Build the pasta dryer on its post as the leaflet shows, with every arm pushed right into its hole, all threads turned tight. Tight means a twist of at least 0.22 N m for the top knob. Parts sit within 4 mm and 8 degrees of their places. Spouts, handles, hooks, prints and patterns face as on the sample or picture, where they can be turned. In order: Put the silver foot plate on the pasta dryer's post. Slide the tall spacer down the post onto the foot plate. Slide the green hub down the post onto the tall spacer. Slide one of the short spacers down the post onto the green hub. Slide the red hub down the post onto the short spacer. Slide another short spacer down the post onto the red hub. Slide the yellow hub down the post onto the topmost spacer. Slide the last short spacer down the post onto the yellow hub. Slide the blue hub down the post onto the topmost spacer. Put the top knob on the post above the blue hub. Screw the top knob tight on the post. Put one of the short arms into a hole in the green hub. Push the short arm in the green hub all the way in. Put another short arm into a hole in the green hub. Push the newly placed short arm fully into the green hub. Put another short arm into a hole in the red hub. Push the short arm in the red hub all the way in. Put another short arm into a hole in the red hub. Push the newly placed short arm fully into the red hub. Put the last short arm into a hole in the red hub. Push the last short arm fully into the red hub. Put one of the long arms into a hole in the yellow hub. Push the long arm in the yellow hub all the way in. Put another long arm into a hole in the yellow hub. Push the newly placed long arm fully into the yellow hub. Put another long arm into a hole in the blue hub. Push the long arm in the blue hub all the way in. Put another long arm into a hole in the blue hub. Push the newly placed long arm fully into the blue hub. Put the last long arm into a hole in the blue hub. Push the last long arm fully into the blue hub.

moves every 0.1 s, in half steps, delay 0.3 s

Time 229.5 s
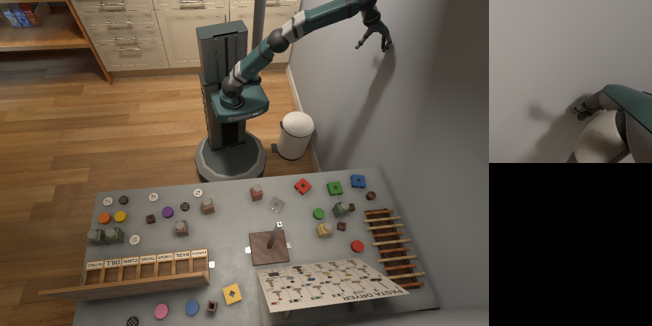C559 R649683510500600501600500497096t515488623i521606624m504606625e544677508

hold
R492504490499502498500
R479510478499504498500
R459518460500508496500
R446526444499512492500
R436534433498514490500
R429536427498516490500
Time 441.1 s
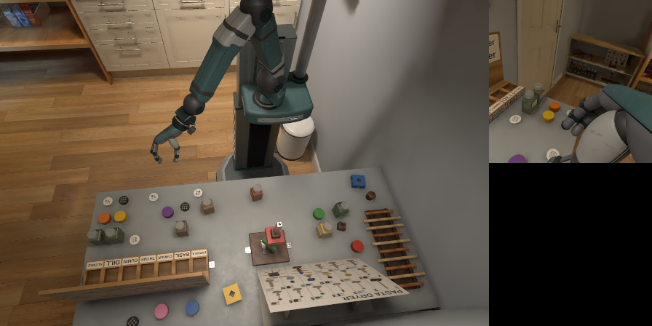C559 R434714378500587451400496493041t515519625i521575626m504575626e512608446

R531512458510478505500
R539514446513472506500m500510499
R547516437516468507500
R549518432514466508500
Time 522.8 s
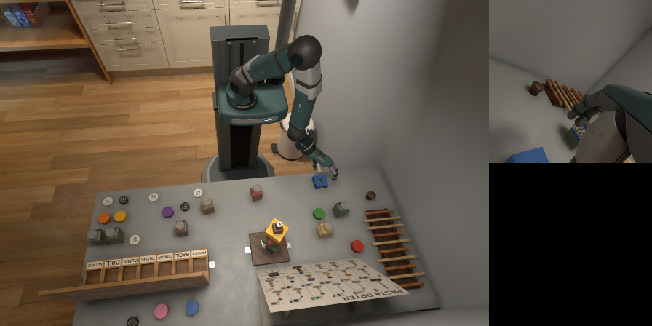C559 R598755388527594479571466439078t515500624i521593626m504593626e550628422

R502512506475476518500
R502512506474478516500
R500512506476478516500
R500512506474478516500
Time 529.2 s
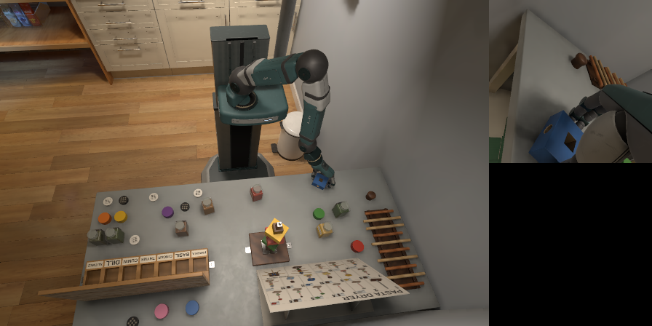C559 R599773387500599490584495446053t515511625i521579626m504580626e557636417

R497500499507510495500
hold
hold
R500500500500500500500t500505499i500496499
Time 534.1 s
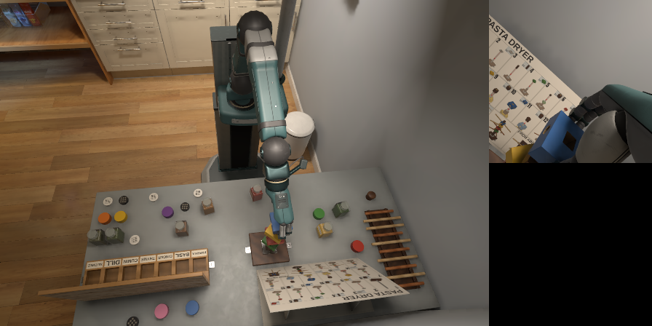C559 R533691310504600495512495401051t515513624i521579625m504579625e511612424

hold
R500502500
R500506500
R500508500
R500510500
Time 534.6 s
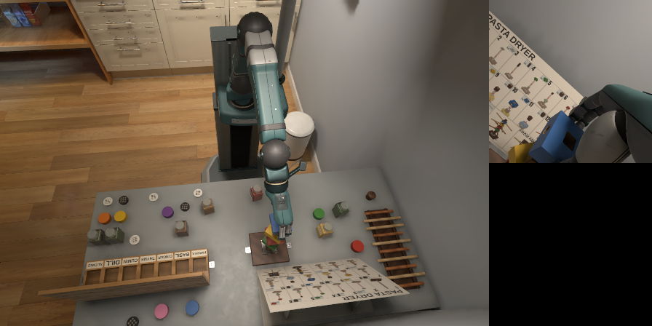C559 R533694310504600495512494401051t515513624i521579625m504579625e511612423

R500510500
R500510500
R502510499
R502508499
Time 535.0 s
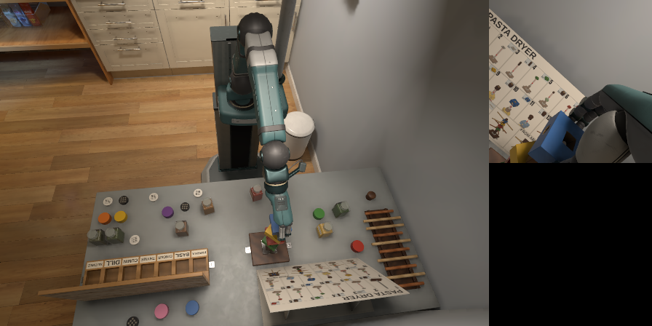C559 R533695311504600495512494401051t515513624i521578625m504579625e511613423

R502508499
hold
hold
hold
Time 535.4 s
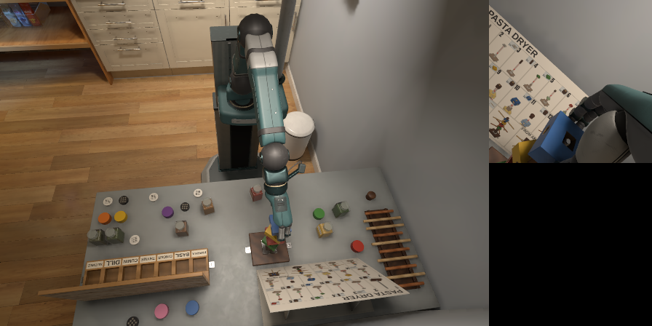C559 R533697310504600495512494401051t515512624i521578625m504579625e511613422

R502508499499496503500
R502516499500494504500
R502520499500492504500
R502518499500492504500
hold
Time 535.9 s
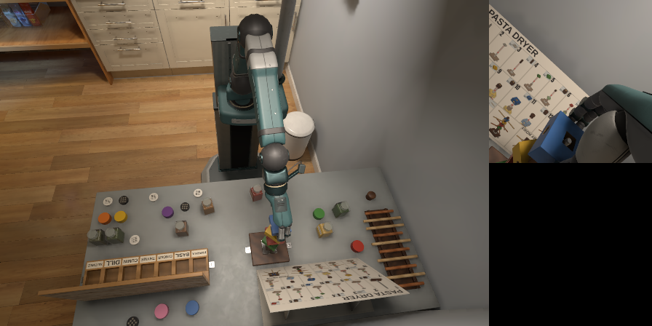C559 R533698311503600495513494401051t515512624i521578625m504579625e511613422

hold
R502502499500500500500
hold
Rt500511499i500493499m500497500
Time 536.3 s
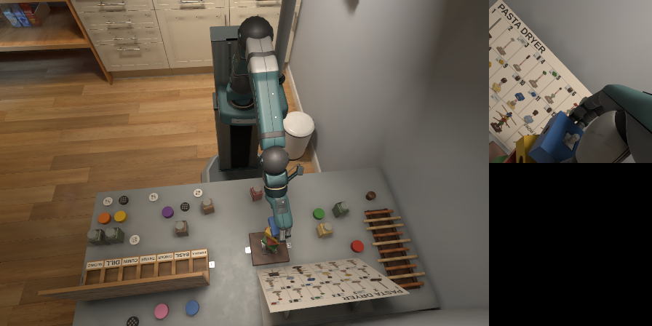C559 R533701311500600495518495402051t515512624i521578625m504579625e511614420

Rt500504500i500498500m500499500
Rt500499500i500501500m500501500
Rt500497500i500503500m500503500
Rt500495500i500505500m500505500
Rt500492500i500510500m500509500
Rt500493500i500508500m500507500
Rt500498500i500504500
R498496501t500501500
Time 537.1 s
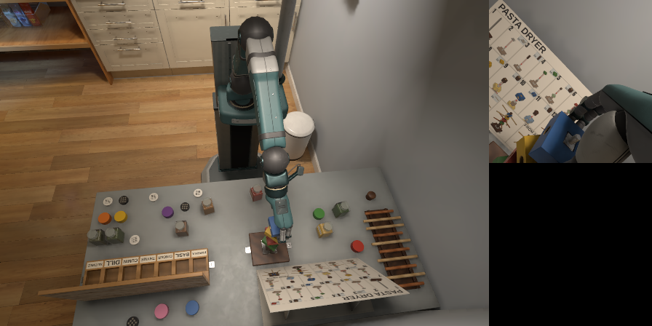C559 R534702310500600495518495402060t515508624i521582625m504583625e512614420

R498480501t500502500
R500462504
R499450515t500501500
R503450525498498501500
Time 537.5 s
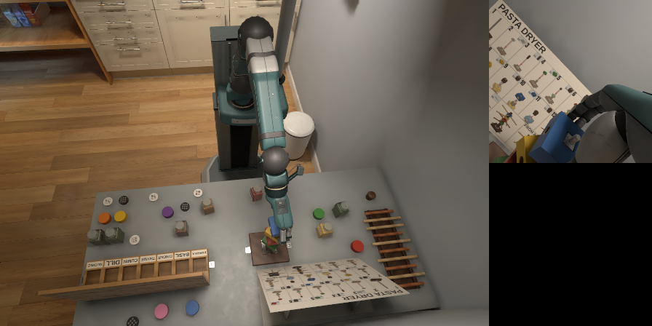C559 R534701311500600495518495402069t515504624i521588626m504588625e512614420

R517464534496494500500
R536482538491490499500
R560508539487486499500
R581528537484482498500
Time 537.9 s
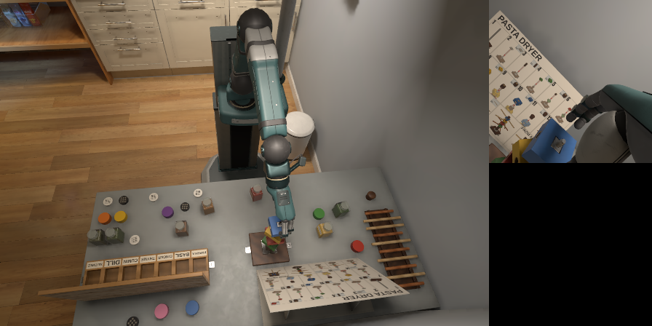C559 R534692314500600493519493402068t515505624i521588626m504588625e511611426

R592542538481478496500
R596544538481478496500
R597544540483478496500
R597546540485478495500
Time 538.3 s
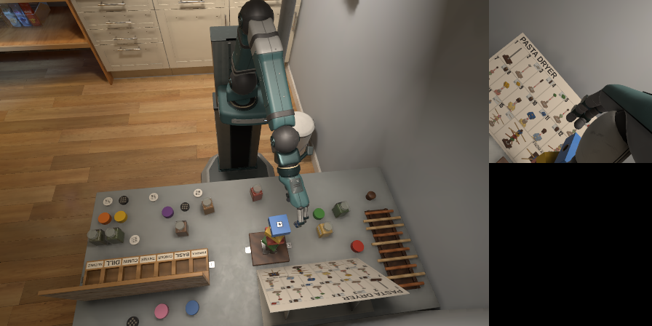C559 R547694321502599484529484406068t515505624i521588626m504588625e512609432

R594548539488478496500
R594550539493478498500
R593550541498478501500
R593550541501480502500
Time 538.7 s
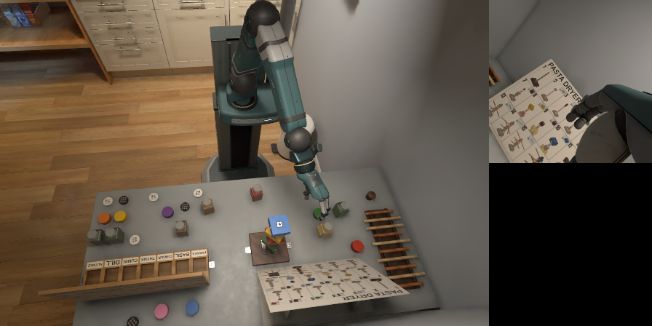C559 R566703329508596473543472414068t515505624i521588626m504588625e516609432

R592552539503480503500
R590552540507480506500
R590554540509480507500
R591554542509480507500
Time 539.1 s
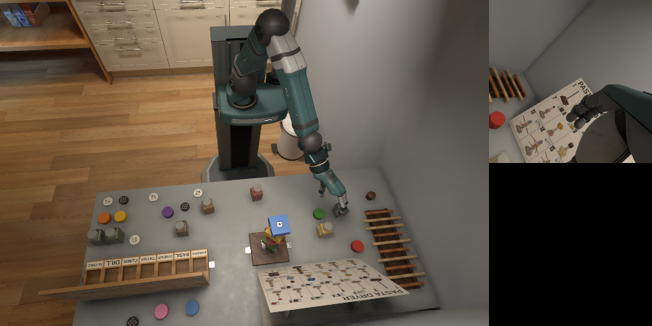C559 R582712335511595472554471421068t515505624i521588626m504588625e524612428

R589554543509482507500
R589554541507482508500
R589554541507482508500
R589554541507482508500
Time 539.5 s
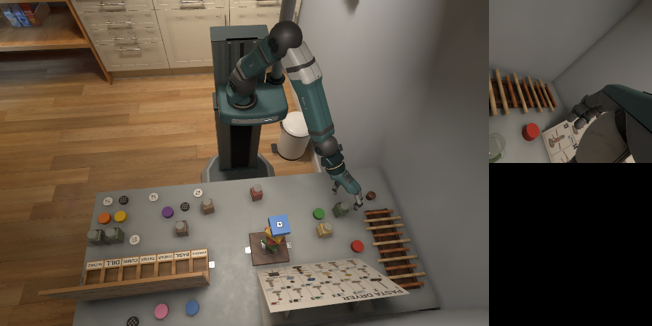C559 R602725344509598480567479429068t515505624i521588626m504588625e534618423

R589552543507482508500
R589554543505482509500
R589554541505482509500
R589554541505484509500
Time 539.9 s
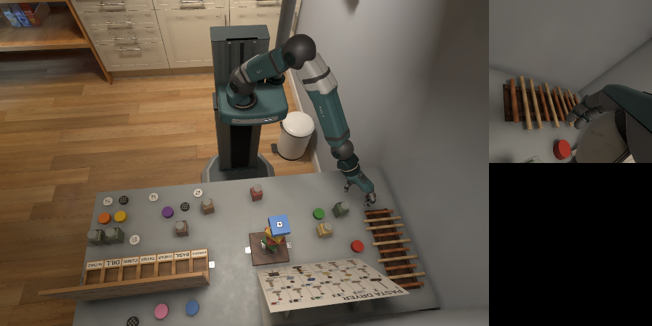C559 R620736353505599486577487437068t515505624i521588626m504588625e545625419

R581548537505486507500
R571542535505488507500
R556532528504490505500
R542524520503492503500
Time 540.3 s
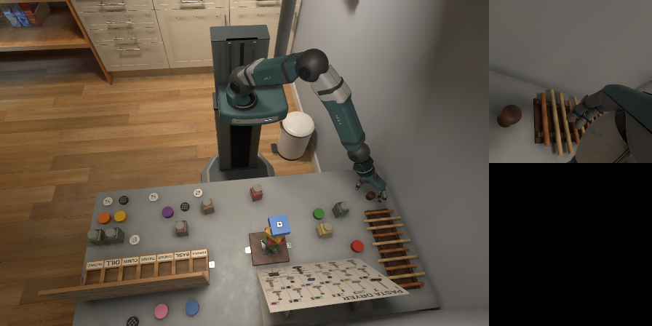C559 R638747361500600491585495447068t515505624i521588626m504588625e557636418

R524512512501496502500
R508504505
hold
hold
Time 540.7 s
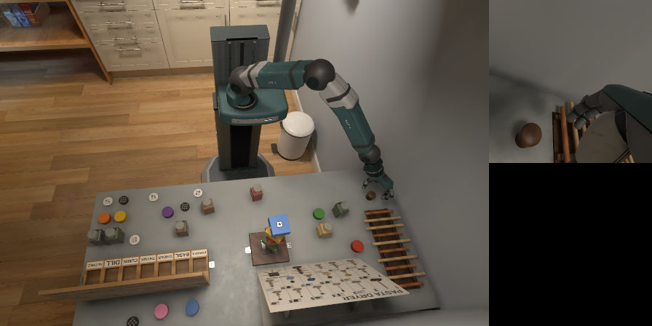C559 R648754366496600494588500452068t515505624i521588626m504588625e565645418

R508512503t500505500i500496500m500495500
R516526507500498500500
R523540510i500496500m500495500
R526544511499498498500t500504500i500496500m500496500
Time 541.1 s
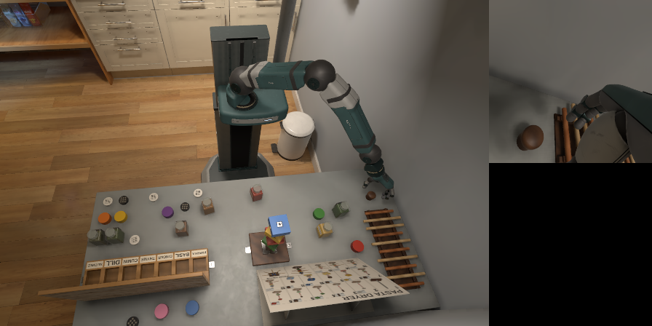C559 R649754366497600494588500453068t515505624i521588626m504588625e566646418

R519542510499498498500i500498500m500499500
R511534506i500498500m500499500
R506532504t500504500i500497500m500498500
R504530500500500500500t500499500i500500499m500499500
